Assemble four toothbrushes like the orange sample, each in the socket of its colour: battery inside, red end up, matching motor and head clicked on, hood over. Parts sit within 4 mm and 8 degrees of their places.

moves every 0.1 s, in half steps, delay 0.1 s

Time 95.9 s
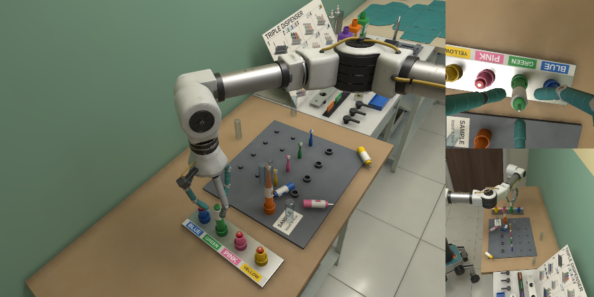C542 R478655375499600500455500589041t500473699i523514699m477514699e562586407

R598454446500504524500
R631496435499506528500
R651526437499506530500
R659540456497506532500
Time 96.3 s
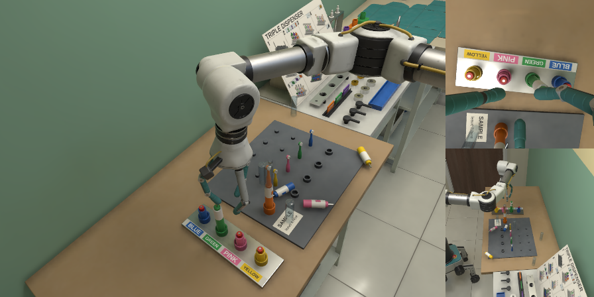C542 R490646368487599501458494590042t500472699i523514699m476514699e573584417

R665548480497504532500
R664552510497504532500
R659552538497504530500
R646552563497504530500
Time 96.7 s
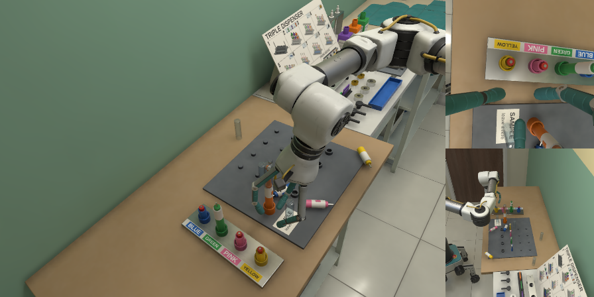C542 R515653365468595501463487592042t500472699i523514699m476514699e597588431

R632548588497504530500
R615546598497504528500
R596544600497504526500
R572546584498504522500
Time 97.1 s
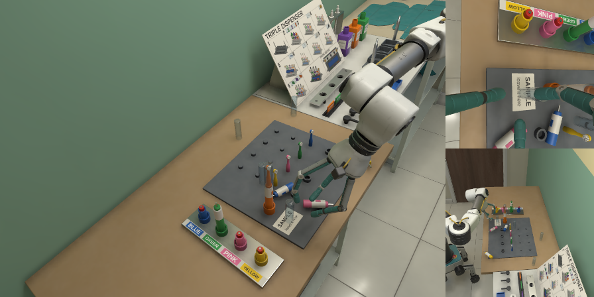C542 R536661378452588500468482593042t500472699i523514699m476514699e636586437

R548546561498502518500e621470474
R529540535499502514500e570484479
hold
hold
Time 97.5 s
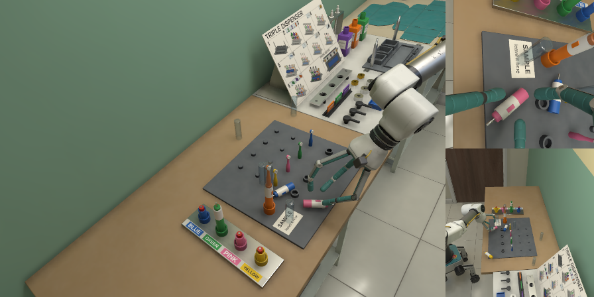C542 R545669390442582500471480594042t500472699i523514699m476514699e659580434

hold
hold
R502520496502498502500t500503500i498499500m502499500
R502540496502496504500t500503499i496497499m504497499
